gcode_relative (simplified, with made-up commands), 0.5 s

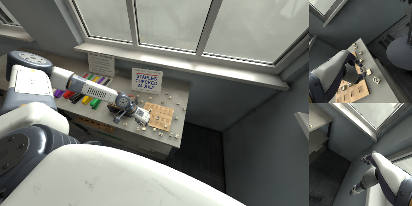R 347 -472 304, 0 0 -100, 100 0 0, 96, tips 15 -12 123, 21 106 124, 4 106 125, -13 107 122, -28 104 102. L 353 198 69, 1 1 -100, -6 100 1, 9, tips 15 -29 124, 16 -62 126, 6 -44 66, -9 -41 59, -21 -40 54. Base. Head 22 53. Camera 119 27 674, 56 23 -80, 38 -93 0

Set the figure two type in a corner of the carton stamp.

T2 G91 G1 X27.0 Y60.2 Z28.1 A-0.2 B0.1 C-37.2 S0.0
